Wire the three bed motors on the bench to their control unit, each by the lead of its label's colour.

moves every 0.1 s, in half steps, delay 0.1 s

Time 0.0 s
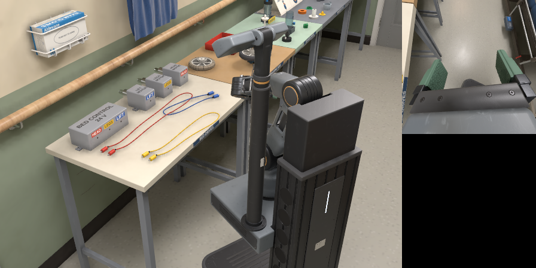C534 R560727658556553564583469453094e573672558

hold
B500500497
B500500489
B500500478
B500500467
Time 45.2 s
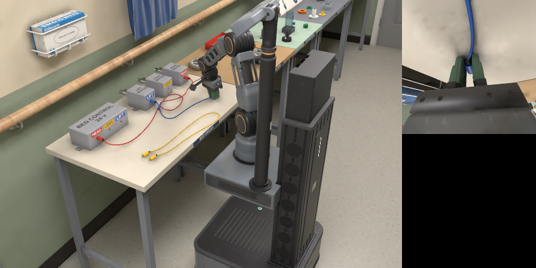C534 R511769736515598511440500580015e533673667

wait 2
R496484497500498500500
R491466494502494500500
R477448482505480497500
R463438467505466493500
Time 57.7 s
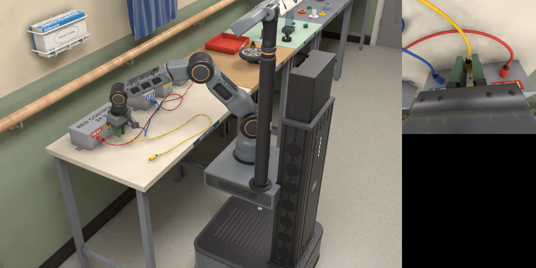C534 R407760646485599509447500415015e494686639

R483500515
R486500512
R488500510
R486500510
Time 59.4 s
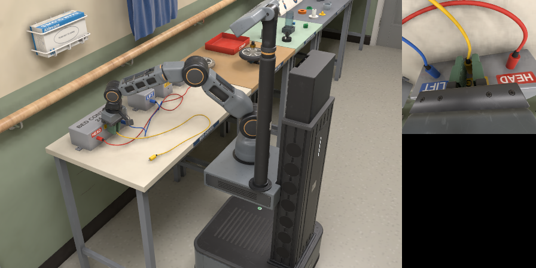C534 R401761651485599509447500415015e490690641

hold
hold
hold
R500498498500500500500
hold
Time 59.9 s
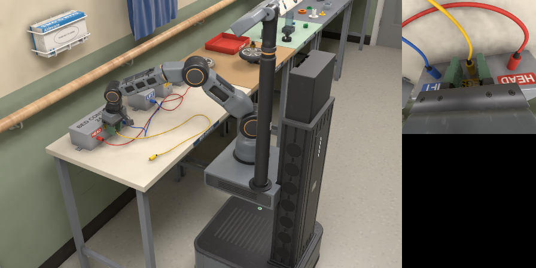C534 R401761651486599509446500416030e490690641

hold
hold
R507486497
R514470492500498502500
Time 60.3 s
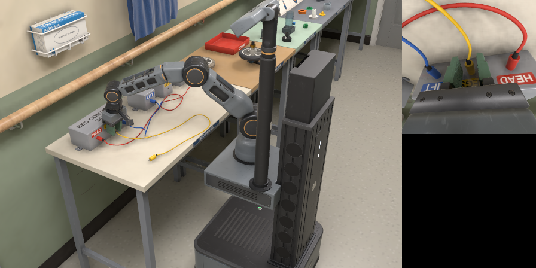C534 R402760651486599509446500416030e490690641

R523456484501482508500
R530450477502462514500
R542458471502452521500
R551472464502448525500
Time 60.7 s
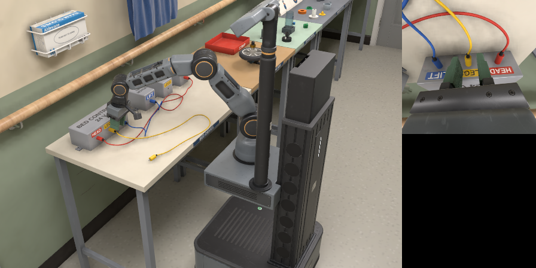C534 R407751647476597506464497407030e499683640

R558480459499448526500
R560486458498448524500
R562492456497448520500
R562498456497446518500
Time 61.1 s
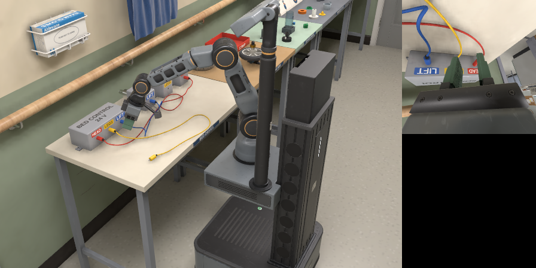C534 R420747638458590493503494400030e517672639

R564504456498446514500
R564510456498446510500
R564516456499446508500
R564520458501446504500
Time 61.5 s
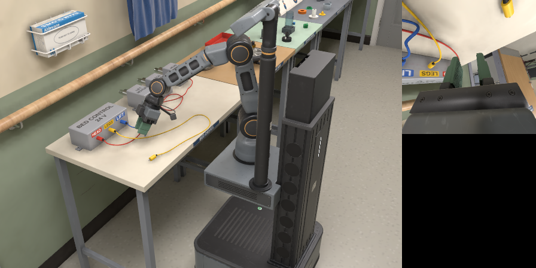C534 R434748628455586474543495410030e531668639

R561524462504446501500
R557524465506450499500
R543518475509464497500
R529512485509476495500
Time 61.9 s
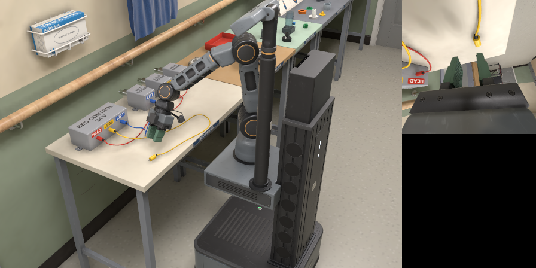C534 R447753620466586463573499432030e536667638

R516506493507488495500
R505502497502496498500
hold
R500500502
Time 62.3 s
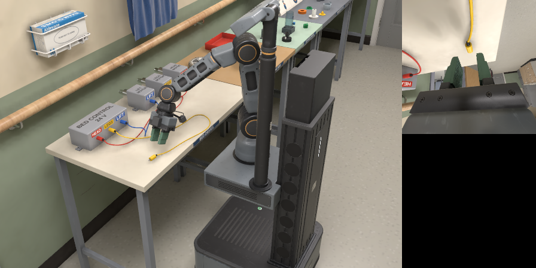C534 R450754618471588464579500438030e537667638

hold
R496504497503500496500
R493510493507500493500
R488520486514500490500
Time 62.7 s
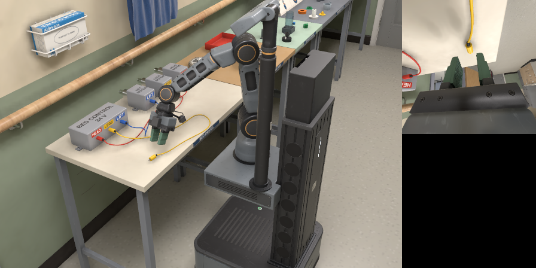C534 R449755618472590465578500438030e536667638

R485524481519500487500
R485530481521500483500
R487532483521502483500
R492530488517502487500
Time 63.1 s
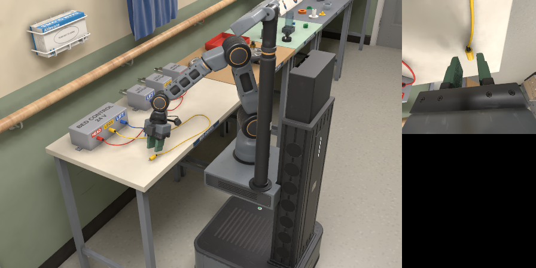C534 R446761614483596478578500438030e528669636

R496528497512500492500
R502528502
R502526500500500498500
R500514500
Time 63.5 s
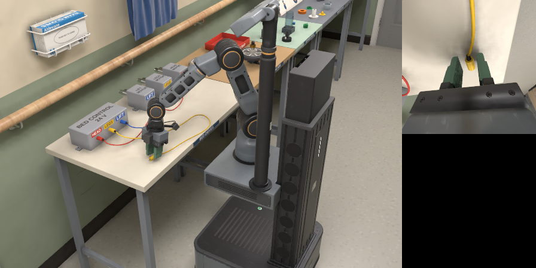C534 R446767613488598485578500437030e521671633

R500504500
hold
R500500500500500500470
hold
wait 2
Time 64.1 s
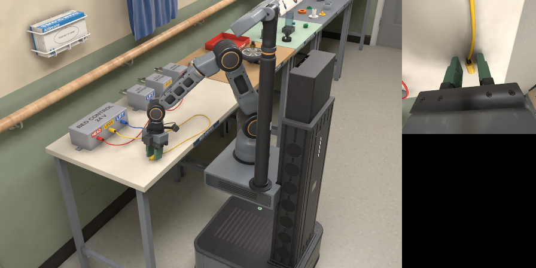C534 R446769613488598485578500437030e520671633

hold
hold
hold
hold
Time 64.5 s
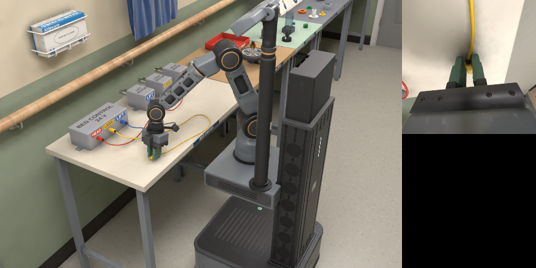C534 R446769613488598485578500437015e520671633

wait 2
R501482504
R502464513500504500500
R505446531497516504500
R509438554495526507500
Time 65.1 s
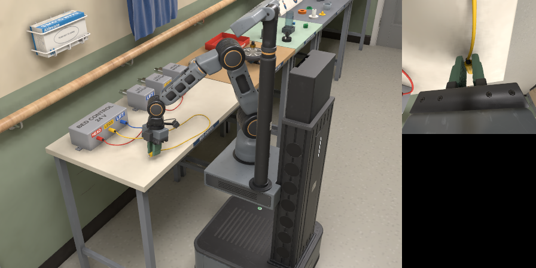C534 R446763615488598485576500435015e522670634

R515446578490532508500
R514462592488534512500
R515478598489534514500
R519490603492534513500
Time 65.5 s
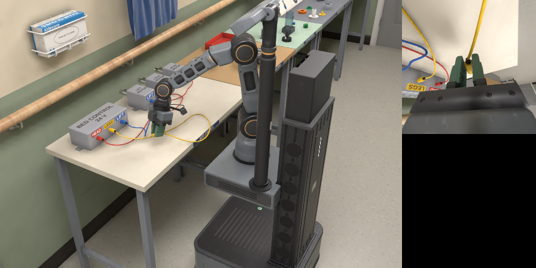C534 R449753633475595481558499419015e535667638

R518496605494534513500
R518496607496532511500
R518496607496532510500
R518498609498534510500
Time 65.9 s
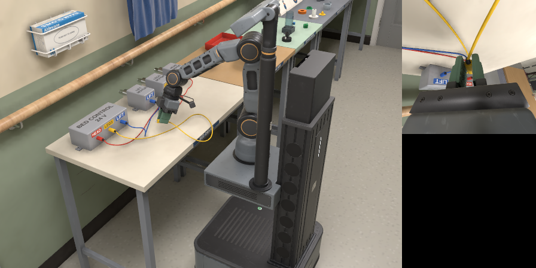C534 R453751656462591484536499407015e542666639

R520498609501534506500
R520500607499532504500
R520502609500532500500
R522502609502534498500
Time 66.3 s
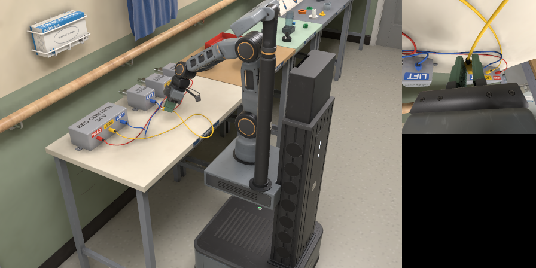C534 R458751680455589493512499401015e542666641

R522504609503534496500
R522504609501534492500
R522506609500534490500
R522506607500532488500
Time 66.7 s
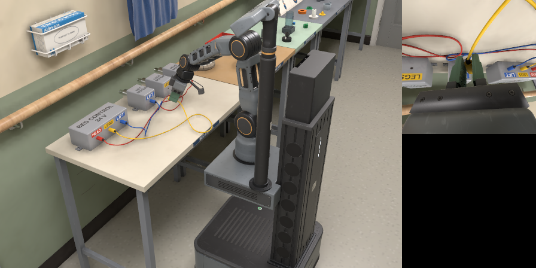C534 R464751707460591506483499401015e536668649

R524508608498532486500
R522510607497534483500
R509522599495534483500
R495534584493534483500
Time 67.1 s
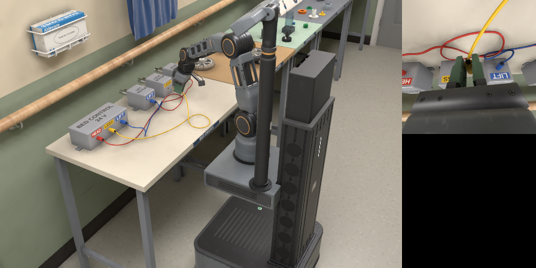C534 R468753727471595511462499407015e530671658

R486538556493526481500
R485532530493516483500
R488518510496508489500
hold
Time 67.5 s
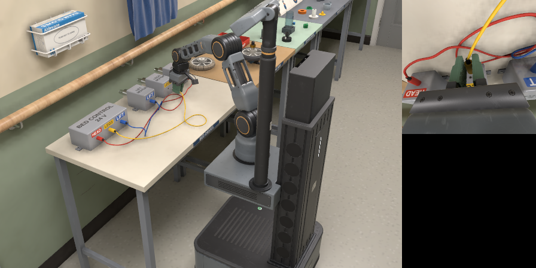C534 R466760738485598509447500415015e521678671

hold
hold
R492500511
R486500520
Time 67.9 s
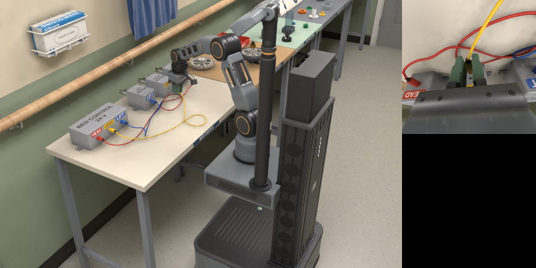C534 R465760738486599509447500415015e520679671

R484502522
R483500515500502502500
R486500512
R488500508
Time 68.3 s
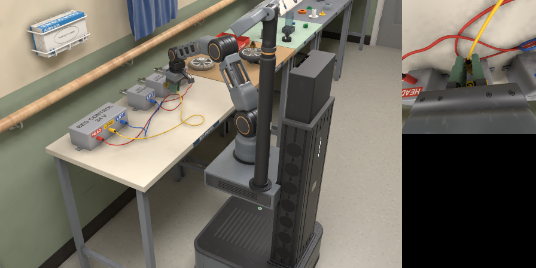C534 R462760742485598509446499416015e518681674

R486500508502500500500
R482500511
R480500513502500502500
R477500516503500505500
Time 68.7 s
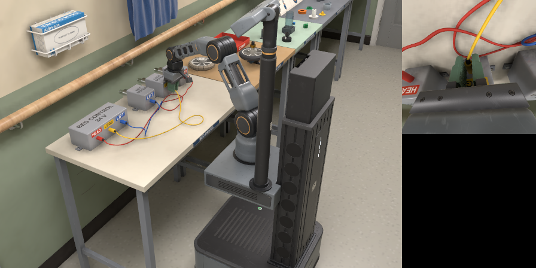C534 R459760743486599509446500416015e516683676

R481500513
R484500511
R493500505
R502500500502500502500
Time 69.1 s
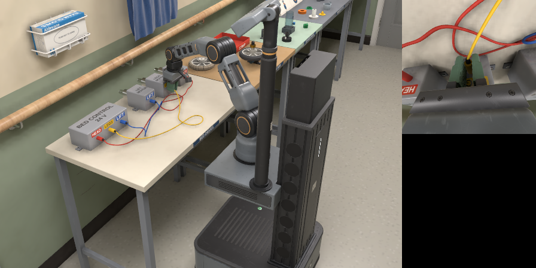C534 R459760744485599509446500416015e515684677

R504498499500500500500
hold
hold
R502500498500500500515
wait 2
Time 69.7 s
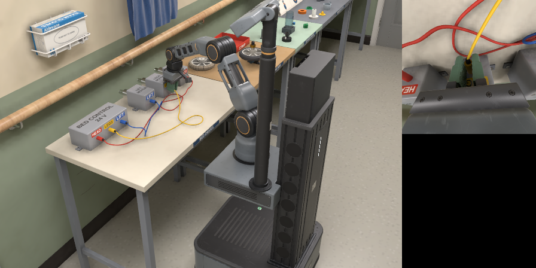C534 R459760744485598510446500416015e516683676

hold
hold
R500500500
hold
